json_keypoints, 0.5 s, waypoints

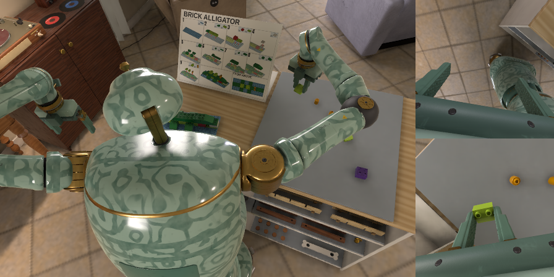R 600 -425 81, 2 0 -100, -69 -72 -1, 30. L 335 353 197, 0 0 -100, 0 -100 0, 110. Base. Camera -162 -183 857, 56 11 -82, 5 -99 -11
{"right": {"points": [598.1, -424.6, 201.3, 617.4, -406.4, 81.6, 582.7, -442.8, 81.0]}, "left": {"points": [335.0, 353.3, 316.5, 335.0, 288.4, 196.5, 334.8, 418.4, 196.6]}, "base": [0.0, 0.0, 0.000]}

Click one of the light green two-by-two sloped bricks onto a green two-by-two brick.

{"right": {"points": [540.6, -242.7, 218.9, 551.4, -239.1, 99.0, 533.0, -246.8, 98.8]}, "left": {"points": [334.9, 353.7, 316.4, 335.0, 288.7, 196.4, 334.9, 418.7, 196.4]}}
